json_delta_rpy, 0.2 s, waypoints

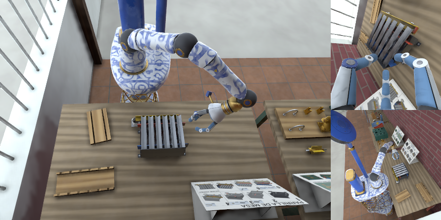R 457 291 239, 7 -73 -68, 6 68 -73, 45, tips 0 -31 147, 27 15 146, -26 15 147. Base. Camera 868 75 1114, -48 8 -87, 6 100 6

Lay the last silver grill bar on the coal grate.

{"done": true}
